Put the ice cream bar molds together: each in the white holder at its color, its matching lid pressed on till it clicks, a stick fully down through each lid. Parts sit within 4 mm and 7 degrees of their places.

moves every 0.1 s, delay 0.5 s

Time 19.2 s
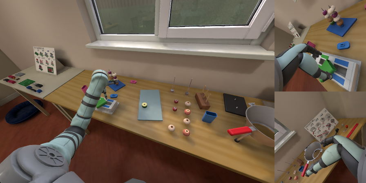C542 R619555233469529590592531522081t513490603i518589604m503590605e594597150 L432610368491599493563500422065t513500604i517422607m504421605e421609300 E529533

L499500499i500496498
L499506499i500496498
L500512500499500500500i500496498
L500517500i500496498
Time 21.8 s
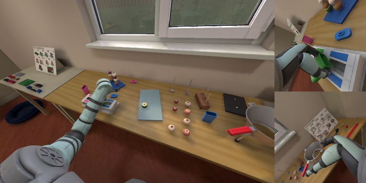C542 R619555233469529590592531522081t513490603i518589604m503590605e594597150 L429625368486598488564500423055t513491604i518418606m504430605e417611295 E529533

Li500503500m501511498
Lt499490498
hold
hold
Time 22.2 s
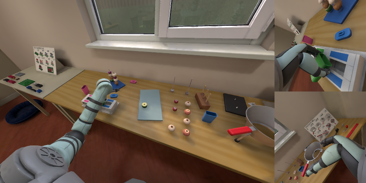C542 R619555233469529590592531522081t513490603i518589604m503590605e594597150 L429625368486598488564500423051t513487604i518420607m503428605e417611295 E529533

hold
hold
L499493499501500499500
L499487499501499498500
L498484499503498497500
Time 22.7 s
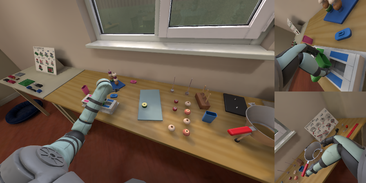C542 R619555233469529590592531522081t513490603i518589604m503590605e594597150 L429625368486598488564500423048t513487604i518424607m503428605e417611295 E529533

L496482500505498495500
L494482500507497492500
L493484500510496490500
L492488500511495488500e486499491
L492490500512495488500
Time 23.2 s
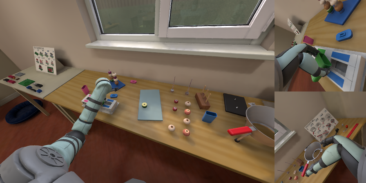C542 R619555233469529590592531522081t513490603i518589604m503590605e594597150 L429622368488599489564499424048t513487604i518424607m503428605e418611295 E529533

L492491500512495488500
L493492500512495488500
L493493500513495489500
L493493500513494489500t498490499m501509499
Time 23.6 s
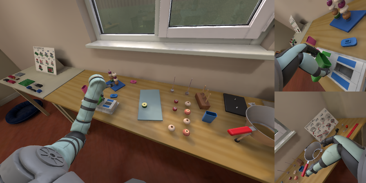C542 R619555233469529590592531522081t513490603i518589604m503590605e594597150 L427615368499600500568500427048t513487604i518424607m503428605e417611294 E529533

L494494500513494489500
L495495500514495489500
L495495499514495490500
L496496499514494490500e497506480
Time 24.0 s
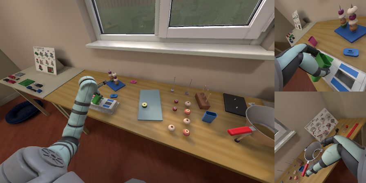C542 R619555233469529590592531522081t513490603i518589604m503590605e594597150 L425612369518597518573499432048t513487604i518424607m503428605e411612289 E529533

L496496500514494490500e499507480
L496497500514494491500
L496498499514494491500
L496498499515494491500
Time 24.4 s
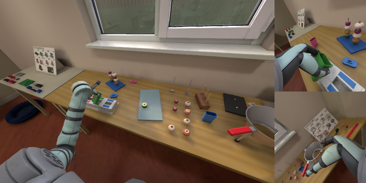C542 R619555233469529590592531522081t513490603i518589604m503590605e594597150 L423609371531587539579500438048t512487604i518424607m504428605e409615281 E529533

L496500500515494492500
L496501500515494492500
L496503500515494492500
L496504500515493493500t500489498i500501500m500511498
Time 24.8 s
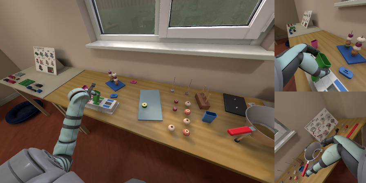C542 R619555233469529590592531522081t513490603i518589604m503590605e594597150 L422608372538572558584500445048t512487604i518424607m504428605e409618273 E529533

L495505500514494494500
L495505500513495494500e517507487
L495505500511495495500e513505490
L496504499508496497500e509503493
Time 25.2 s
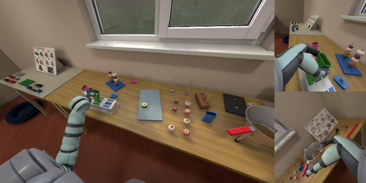C542 R619555233469529590592531522081t513490603i518589604m503590605e594597150 L420607372540552576588500453048t512487604i518424607m504428605e413622264 E529533

L498503499504498499500e505502497
hold
hold
hold
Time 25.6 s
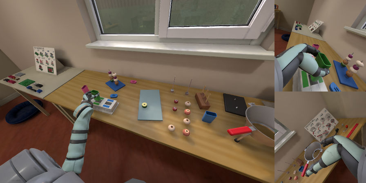C542 R619555233469529590592531522081t513490603i518589604m503590605e594597150 L418609373537530588592500461048t512486604i518425607m504428605e421626258 E529533

L500501500501501500500t501489498
L501505499e495498496
L500510499501501500500e493498495
L499513500e497499495
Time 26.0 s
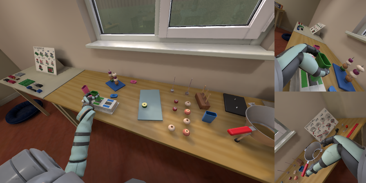C542 R619555233469529590592531522081t513490603i518589604m503590605e594597150 L417611373535523591593500464048t512487604i518425607m504428605e424627256 E529533

L500515500e503501496
L500515499e506502496
L499514499e505502497
L499511499e504501498
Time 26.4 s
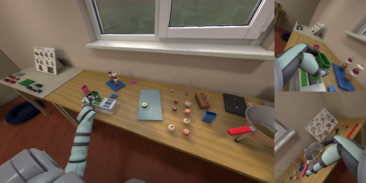C542 R619555233469529590592531522081t513490603i518589604m503590605e594597150 L418612373535522591593500464048t513486604i518425607m504428605e423627255 E529533

L499508499e504501498
L500505499e503501499
Le501501500
L499500500
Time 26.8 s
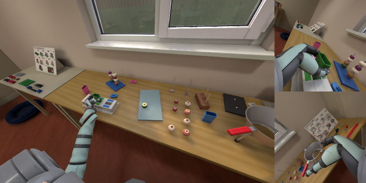C542 R619555233469529590592531522081t513490603i518589604m503590605e594597150 L418619373536522591593501463048t513486604i518425607m504428605e424627253 E529533

L499499500
hold
Lt500492499m500508499
Lt500497500m500503500
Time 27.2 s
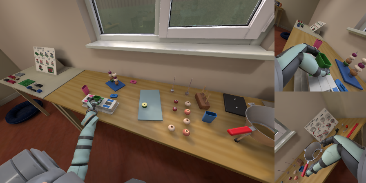C542 R619555233469529590592531522081t513490603i518589604m503590605e594597150 L418623373536522591593501463048t513486604i518425607m504428605e425628253 E529533

L500497499t500501500i500499500m500499500
Lt500501500i500498500m500499500
L499497500t500502500i500497500m500498500
Lt500502500i500497500m500498500
Lt500503500m500497500
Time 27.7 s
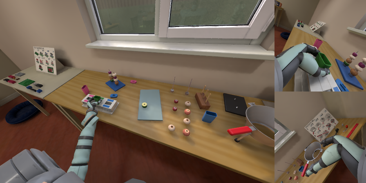C542 R619555233469529590592531522081t513490603i518589604m503590605e594597150 L418623373536522591593501463048t513486604i518425607m504428605e425627253 E529533

Lt500504500m500498500
Lt500508500i500498499
hold
L499493498i500498499
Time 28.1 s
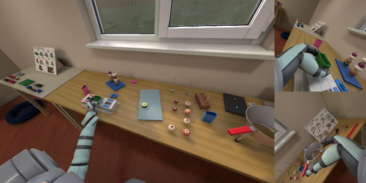C542 R619555233469529590592531522081t513490603i518589604m503590605e594597150 L418622373536522591593501463053t513489604i518422607m504425605e425627253 E529533

L499486496i500497498
L500480494i500497498
L504476493500502500500t500501500i500495498e488496498
L514477493499505500500i500498498e486495498
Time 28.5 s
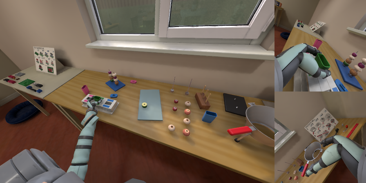C542 R619555233469529590592531522081t513490603i518589604m503590605e594597150 L418622373536522591593501463058t513493604i518421607m504423605e425627253 E529533

L524480492499508501500i500497498e489496498
L535485490498511501500i500502498e491497497
L544491489497513501500i500503499e492497498
L549495489497515502500e493497500
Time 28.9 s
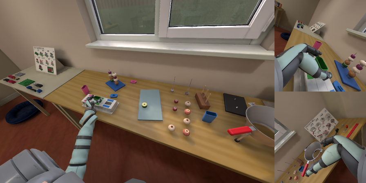C542 R619555233469529590592531522081t513490603i518589604m503590605e594597150 L418616372536522591593501463062t513497604i518422607m504423605e421626252 E529533

L551496489497516502500i500501500e494498503
L551497489497516502500e495498506
L552497489497516502500e496498509
L552497489497516503500e498499513
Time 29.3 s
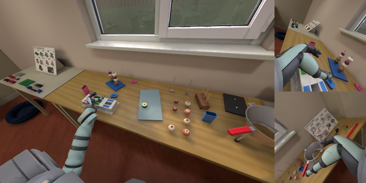C542 R619555233469529590592531522081t513490603i518589604m503590605e594597150 L431609368547525584587501451063t513498604i518421605m504423605e418625251 E529533

L552498489498516503500e500499516
L553498489498517502500
L553499489497517503500
L552499489498516503500
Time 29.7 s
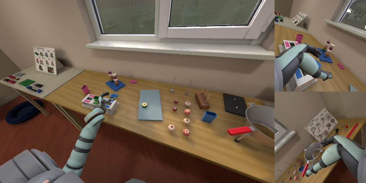C542 R619555233469529590592531522081t513490603i518589604m503590605e594597150 L451609363562530573576501435062t513498604i518423605m504423605e417625253 E529533

L552499490498516503500e509499525
L553499490498516503500e510498529
L553499490499516503500e513498529
L553500489499516504500
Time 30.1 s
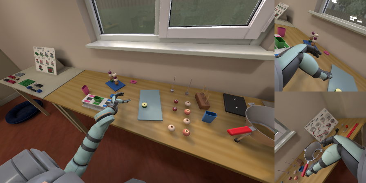C542 R619555233469529590592531522081t513490603i518589604m503590605e594597150 L475608358576535555559501419062t513498604i518423605m504423605e418625259 E529533

L553500490499516504500
L553500490499516503500
L553500490499516503500e523492530
L553501490499516504500e524489531
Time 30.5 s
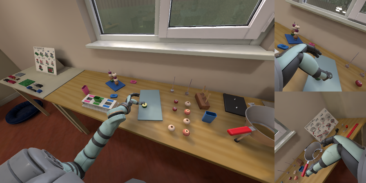C542 R619555233469529590592531522081t513490603i518589604m503590605e594597150 L501609352585541533536501407062t513498604i518423605m504423605e424625272 E529533

L553501490500516504500e527488530
L554501489500516503500
L554501490500516504500
L553501490500516504500
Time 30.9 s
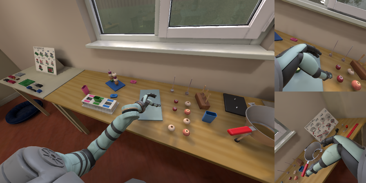C542 R619555233469529590592531522081t513490603i518589604m503590605e594597150 L522609347588546514516501401062t513498604i518423605m504423605e432624280 E529533

L553502490500515503500
L550502491501514503500
L545502491501513503500
L535501493501511502500
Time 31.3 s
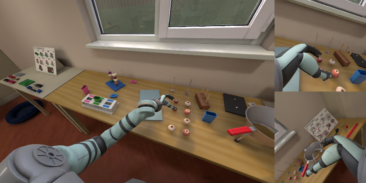C542 R619555233469529590592531522081t513490603i518589604m503590605e594597150 L546611341586551494492501400062t513498604i518423605m504423605e444619292 E529533

L525500495501508501500e520483511
L514499498e512488507
L504498499500501500500e506495503
hold
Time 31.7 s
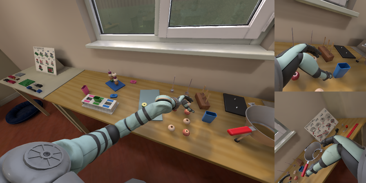C542 R619555233469529590592531522081t513490603i518589604m503590605e594597150 L569613336579556475470500405062t513498604i518423605m504423605e459611302 E529533

hold
L499498500
hold
L501500499t500494500i500505500m500504500
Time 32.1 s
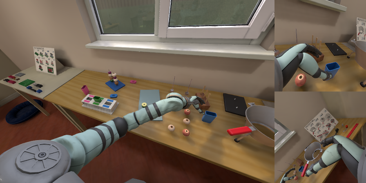C542 R618555233469529590592531522081t513490603i518589604m503590605e593597150 L580614333574558466458500409062t513498604i518423605m504423605e468604306 E529533

L505505496m500505500
L510510494t500494500i500505500m500505500
L513513492t500495500i500505500m500505500e511497497
L513514492500499500500t500499500i500501500m500502500e510495500
L511512494t500493500i500505500m500502500
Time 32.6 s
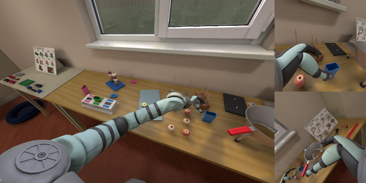C542 R618555233469529590592531522081t513490603i518589604m503590605e593597150 L581614333574558466458500409062t513498604i518423605m504423605e469604306 E529533

L509510495t500499500i500501500
L508507495t500495500i500504500m500502500
L505505496t500501500i500501500m500502500
L502501498
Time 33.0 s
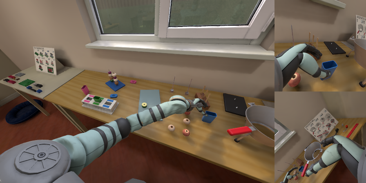C542 R618555233469529590592531522081t513490603i518589604m503590605e593597150 L586619331574558466458500409049t513491604i517430605m504430605e473604305 E529533

hold
hold
hold
hold
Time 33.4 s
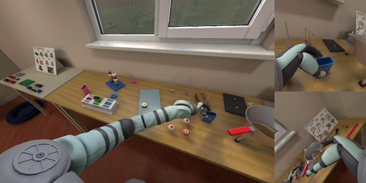C542 R618555233469529590592531522081t513490603i518589604m503590605e593597150 L590624329574558466459500409044t513488604i517432605m504431605e476604303 E529533

hold
L498498500
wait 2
Lt500499500i500502500m500502500
Lt500495500i500505500m500505500
Lm500505500
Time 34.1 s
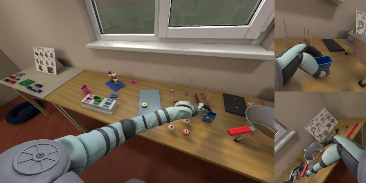C542 R618555233469529590592531522081t513490603i518589604m503590605e593597150 L591624328574558467459500409044t513489604i517433605m504432605e477604302 E529533

Li500505500m500505500
Lt500496500i500505500m500505500
Lt500496500i500505500m500505500
Lt500496500i500505500m500505500
Lt500496500i500505500m500505500
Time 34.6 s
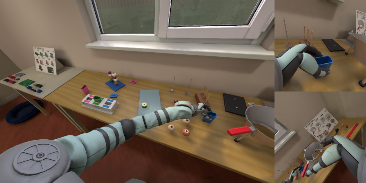C542 R618555233469529590592531522081t513490603i518589604m503590605e593597150 L590624329574558467459500409038t513486604i517436605m504435605e477604302 E529533

Lt500499500i500503500m500506500
Lt500501500i501500500m500503500
Lt500495499i500504499m500501499
Lt500488497i500507498m500501498
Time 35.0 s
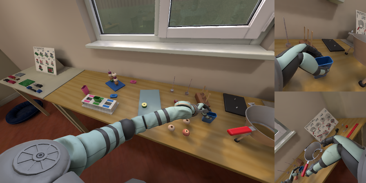C542 R618555233469529590592531522081t513490603i518589604m503590605e593597150 L590624329574558467459500409027t513481604i517442605m504442605e477604302 E529533

Lt501484496i499509497m500503498
hold
Li500509497m500505498
Lt501487497
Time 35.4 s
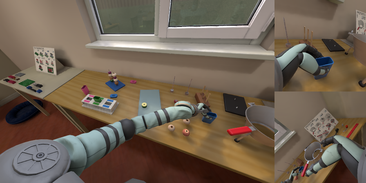C542 R618555233469529590592531522081t513490603i518589604m503590605e593597150 L590624329574558467459500409026t513482605i518444606m504445606e477604302 E529533

Lm500505499
hold
hold
hold
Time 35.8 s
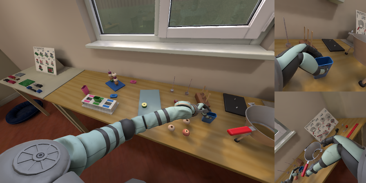C542 R618555233469529590592531522081t513490603i518589604m503590605e593597150 L590624329574558467459500409023t513480604i517445605m504444605e477604302 E529533

L499497500
L497492499
L494486499
L487479499
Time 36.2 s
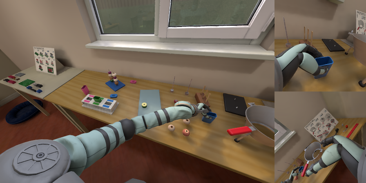C542 R618555233469529590592531522081t513490603i518589604m503590605e593597150 L590624329574558467459500409023t513480604i518445605m504444605e477604302 E529533

L478474500500499500500
L467474500
L458476501500499500500
L452480504
